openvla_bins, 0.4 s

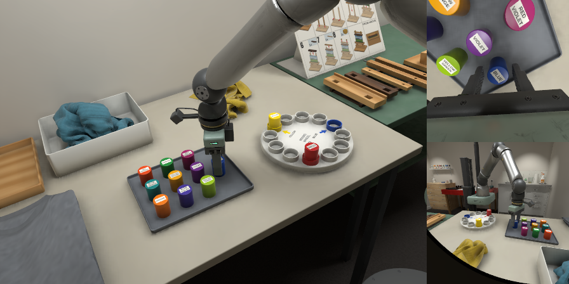R 12 54 869, 9 80 60, 2 -60 80, 50. Base. Camera 1361, -9 -80 -60

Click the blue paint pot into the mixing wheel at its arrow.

128 128 128 128 128 128 24 128 128 128
